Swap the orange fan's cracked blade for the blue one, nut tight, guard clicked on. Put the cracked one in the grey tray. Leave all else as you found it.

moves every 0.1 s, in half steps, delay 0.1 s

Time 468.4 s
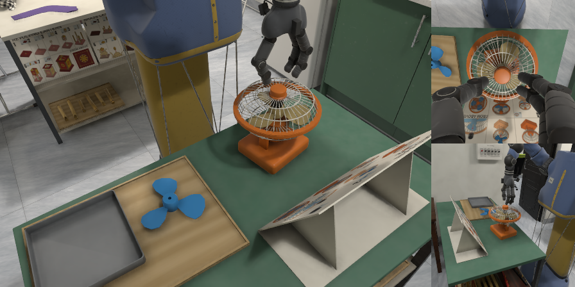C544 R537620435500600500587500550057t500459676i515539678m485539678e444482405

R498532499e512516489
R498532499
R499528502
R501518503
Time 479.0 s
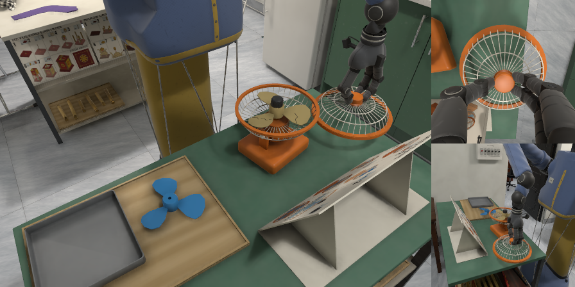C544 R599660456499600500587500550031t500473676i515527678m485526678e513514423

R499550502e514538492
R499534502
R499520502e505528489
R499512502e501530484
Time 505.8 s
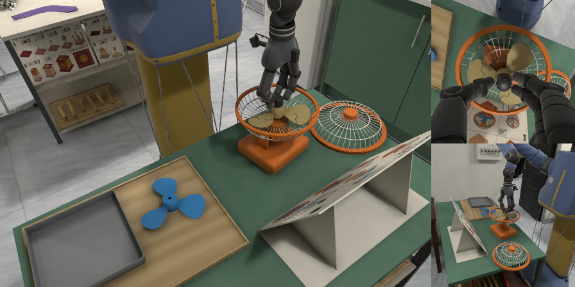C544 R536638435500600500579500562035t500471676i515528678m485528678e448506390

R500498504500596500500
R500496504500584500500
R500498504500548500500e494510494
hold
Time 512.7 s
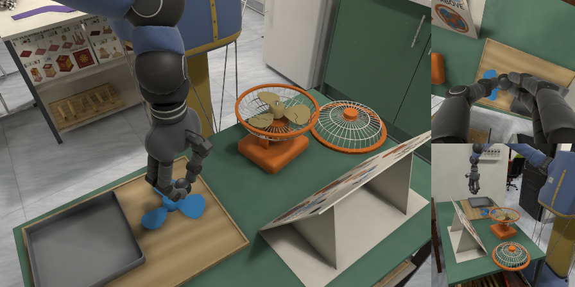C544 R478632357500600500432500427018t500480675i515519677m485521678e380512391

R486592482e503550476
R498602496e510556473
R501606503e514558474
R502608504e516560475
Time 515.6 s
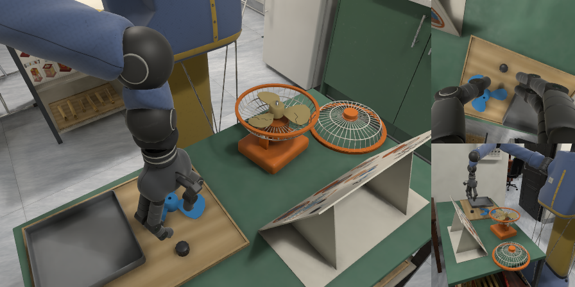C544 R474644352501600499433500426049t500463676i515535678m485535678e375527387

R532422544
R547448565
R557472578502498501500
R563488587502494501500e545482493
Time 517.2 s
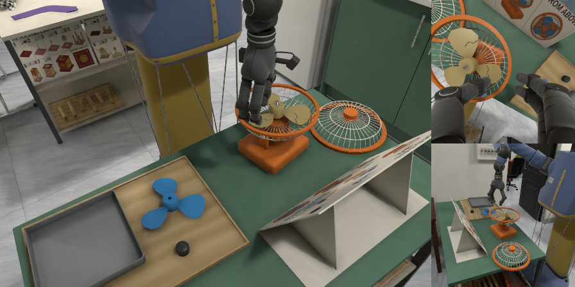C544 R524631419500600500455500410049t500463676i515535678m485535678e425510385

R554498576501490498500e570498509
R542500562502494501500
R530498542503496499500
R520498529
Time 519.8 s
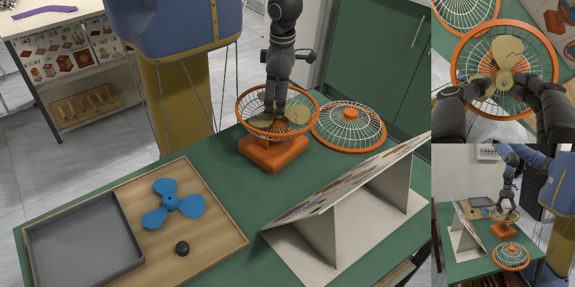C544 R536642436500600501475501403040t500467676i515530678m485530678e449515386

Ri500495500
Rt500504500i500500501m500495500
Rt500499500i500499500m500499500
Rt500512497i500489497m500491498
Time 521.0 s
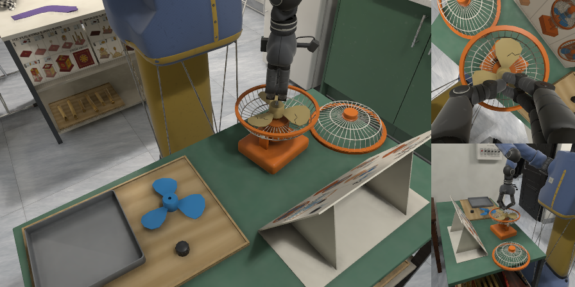C544 R536633436500600501475501403000t500495667i515507672m485508672e447510388

R502470501t500488509i500507506m500507506
Rt500491507i500504505m500505505
R501498503m500499502
R501498503t500504500i500496500m500496500
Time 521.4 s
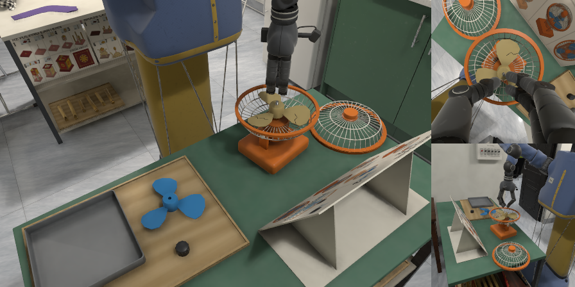C544 R536628435500600501475501403007t500484676i515513678m485514678e445507389

Rt500505500i500494500m500495500
R501500503t500494500i500507500m500507500
R501506503500502500500t500484500i500517500m500517500
R502512504500504500500t500477500i500525500m500524500
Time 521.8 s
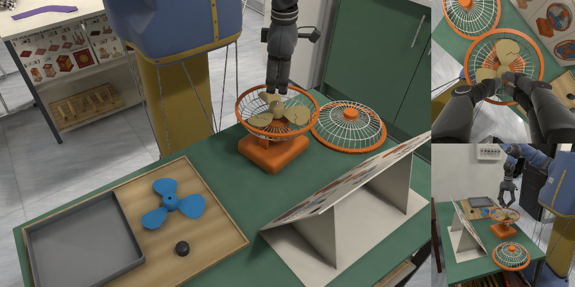C544 R536629435500600501475501403013t500481676i515516678m485517678e445507389

R502516504500504500500
R501516503498504499500t500490500
R501516503498506499500
R502516504500506500500
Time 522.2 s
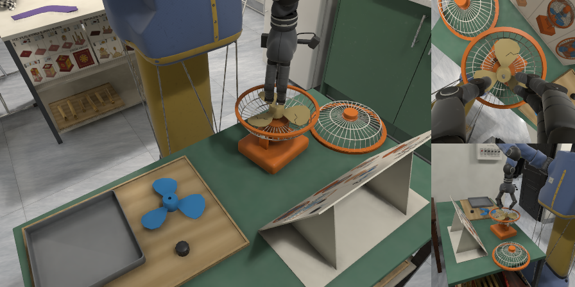C544 R537633435500600500471500404049t500464677i515535678m485535678e446510388

R502516504500504500500
R501518503499504502500
R500520504
R500522504
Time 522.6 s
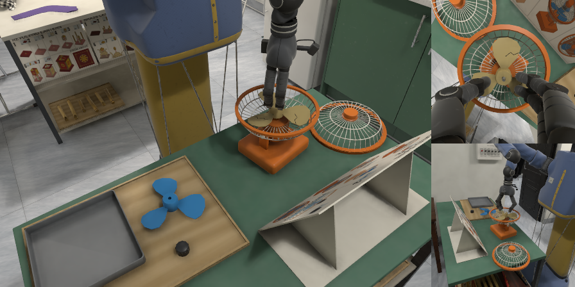C544 R537637435499600500469500405049t500463677i515535678m485535678e448513387

R501522503
R501520503
R501518503
R501514503
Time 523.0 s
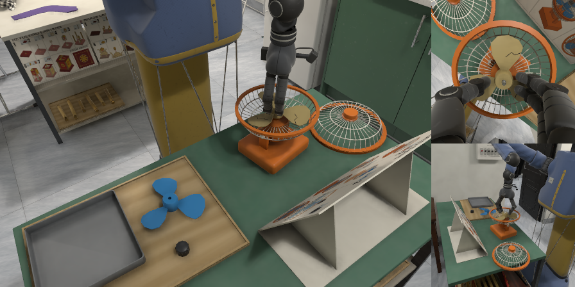C544 R537642435499600500469500405049t500463677i515535678m485535678e450516386

hold
hold
hold
R501498503
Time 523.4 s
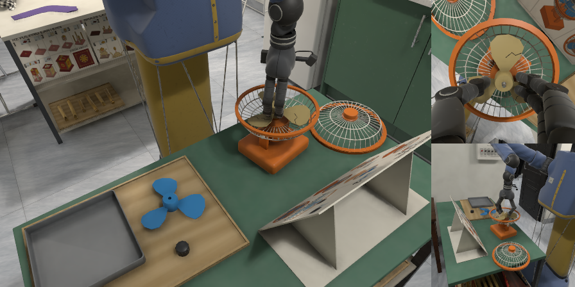C544 R537643435500600500469500405049t500463677i515535678m485535678e450517386

Rt500502500i500498500m500498500
Rt500505500i500494500m500495500
hold
Rt500505500i500494500m500495500
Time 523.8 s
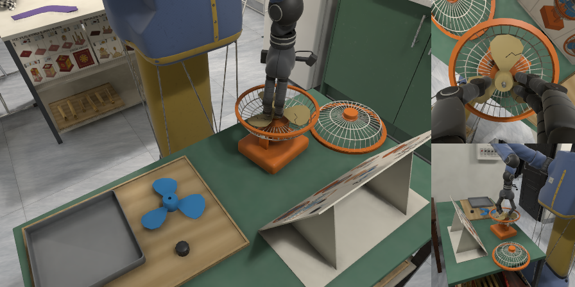C544 R537643435500600500469500405044t500466677i515532678m485532678e450517386

Rt500505500i500494500m500495500
Rt500505500i500494500m500495500
Rt500499500i500499500m500495500
Rt500502499i500497499m500498499
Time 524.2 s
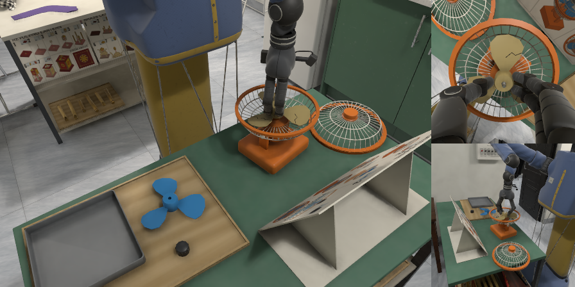C544 R537643435500600500469500405035t500470677i515527679m485528678e450517386

Rt500516495i500487496m500489497
Rt500530489i500477492m500480493
Rt500528489m500480493
R501488503t500525490
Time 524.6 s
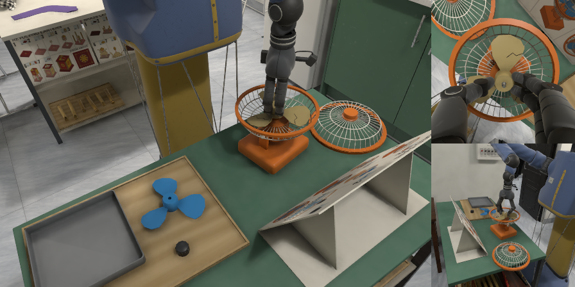C544 R537643435500600500469500405031t500472676i515526678m485526678e450517386

R501474503e488482504
R501460503t500524491
R500452504
R501448503
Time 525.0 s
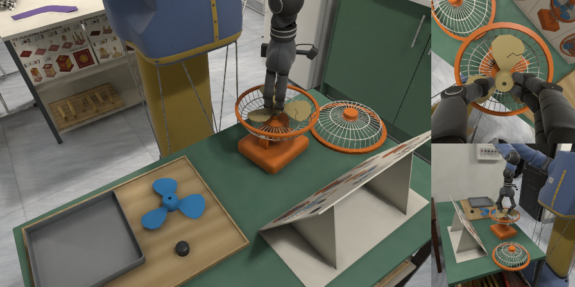C544 R537636435500600500469500405031t500473676i515526678m485526678e448512388

R501450503500500500500t500525490m500480493
R497454501t500528488i500475491m500477492
R490460496t500531486i500472489m500474490
R483472489t500533484i500471488m500473489
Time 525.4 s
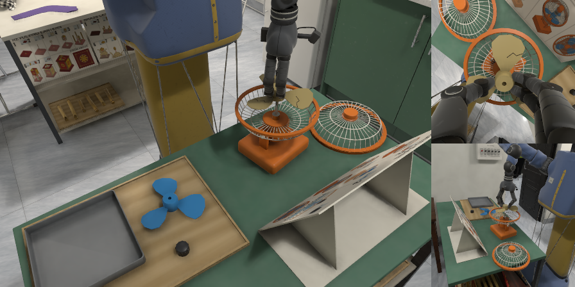C544 R536627435500600500469500405031t500473676i515526678m485526678e445507389

R475484484e462492497
R463492477500504500500t500533485e448498493
R449494468500508500500e432506488
R431496456500512500500e411512487
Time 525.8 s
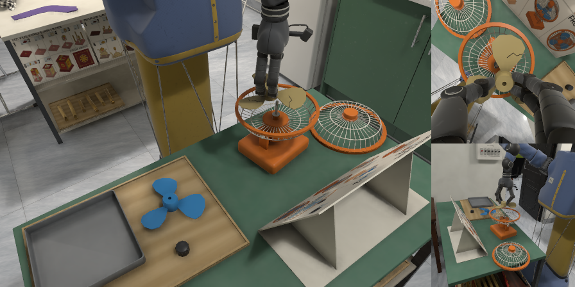C544 R528625429500600500466500406030t500473676i515526678m485526678e432505388

R416498445499514502500e393512487
R408498440499518502500e391492505
R406498439499520502500e387482514
R410496441499522502500e388500510
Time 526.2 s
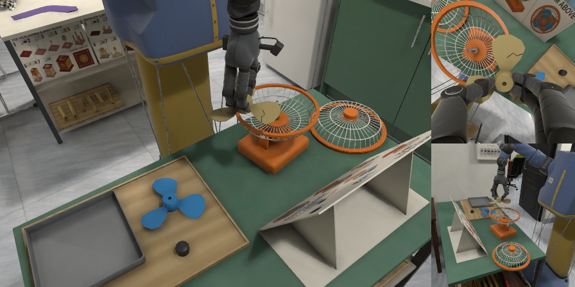C544 R508625416500600500454500411030t500473676i515526678m485526678e409504389

R410500441499522502500e388520505
R409504438499522502500e387528507
R406510439499524502500t500530487i500473490m500475491e390534509
R408514440499524502500t500532486i500471489m500473490e397538511
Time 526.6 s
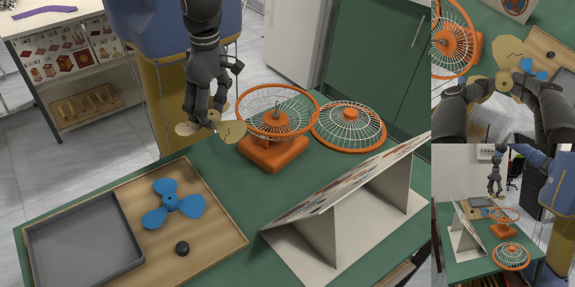C544 R488626403501600501440501420030t500473676i515526678m485526678e384510391

R411518442499524502500t500533485m500473489e402542514
R411524442499524502500e408546515
R411530442499522502500i500471488e411550517
R414534441498522503500e419552516
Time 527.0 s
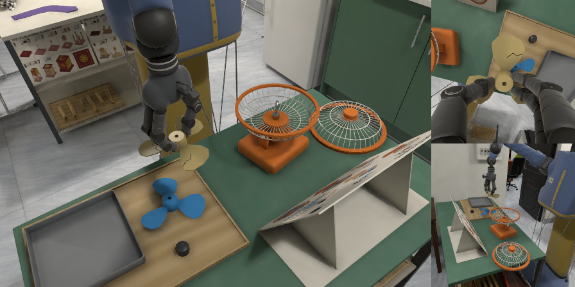C544 R468632390501600501427501432030t500473676i515526678m485526678e363519395

R415540444498522503500e423554518
R416542445497520501500e425554521
R416544445497518501500e429554524
R416546445498516503500e434552522
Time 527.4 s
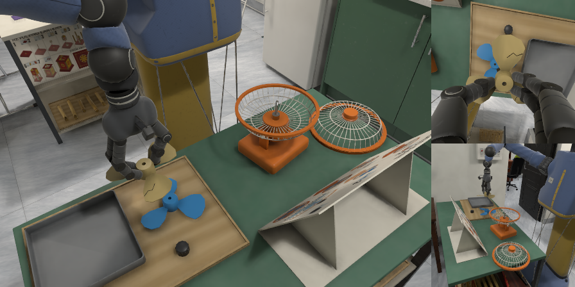C544 R452640379501600501418501442030t500473676i515526678m485526678e351527398

R416548445498514503500e441552522
R417548443497510501500e441550527
R417546443497504501500e444558526
R418544446
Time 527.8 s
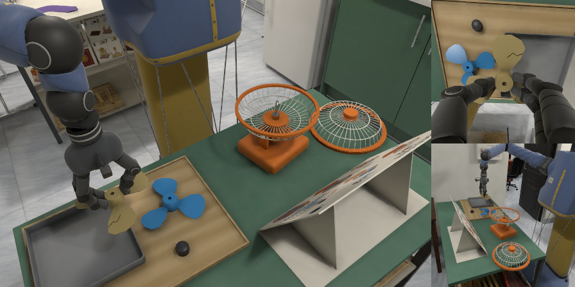C544 R432652365501600501413501450030t500473676i515526678m485526678e335541405

R421542448
R433536456
R445528463
R461518476
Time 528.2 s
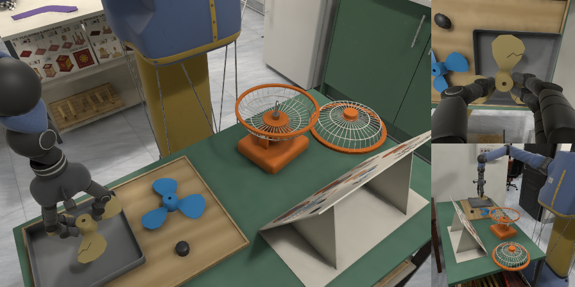C544 R418660356501600501413501450030t500473676i515526678m485526678e328548409

R476510485
R488504493t500532486
Rt500527489i500475491m500477492
R501496503499500502500t500523491i500479492m500480493
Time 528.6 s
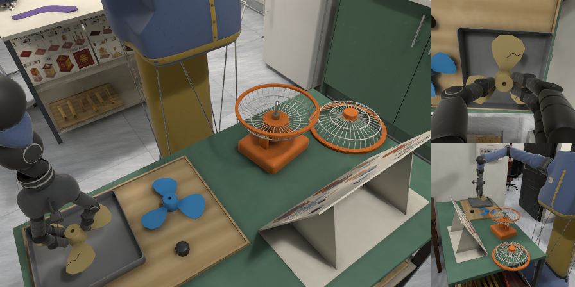C544 R413663353500600500414501450030t500473676i515526678m485526678e326551410

hold
hold
hold
R501506506e500496500
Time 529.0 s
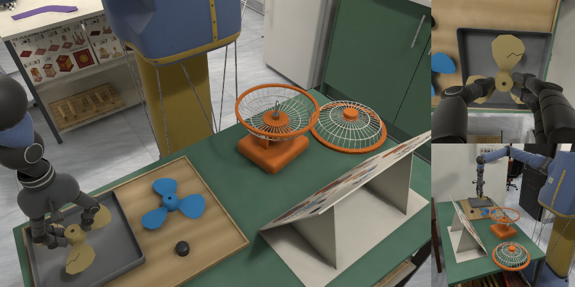C544 R413663353500600500413500450031t500473676i515526678m485526678e326551410

R503516511
R505530515
R504542517
R501544513
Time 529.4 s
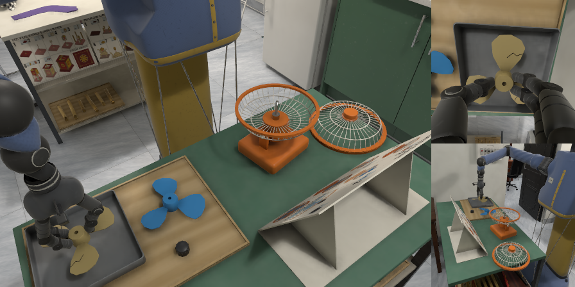C544 R414670355500600500414500450031t500473676i515526678m485526678e327552409

R501538506t500527490i500476492m500478492
R501526503t500530488i500473490m500475491e497526498
R501514503t500533485i500471488m500473489
Rt500531486i500473489m500474490
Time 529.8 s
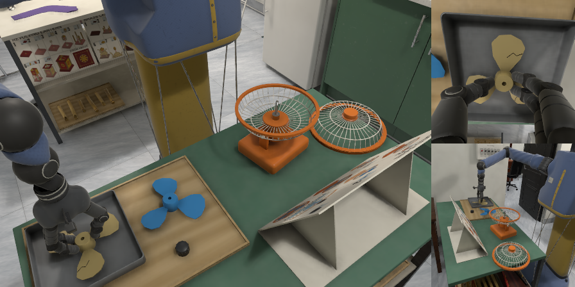C544 R414677356500600500414500450030t500473676i515526678m485525678e327556409

R501500503t500526490i500477492m500479493
Rt500528488i500475491m500477491
Rt500532486i500473489m500474490
Rt500526490i500478493m500479493
Rt500509497i500492498m500493498
Rt500499500i500501500m500501500
Rt500498500i500502500m500502500
R502498504t500497500i500503500m500503500
R502486504t500496500i500504500m500504500
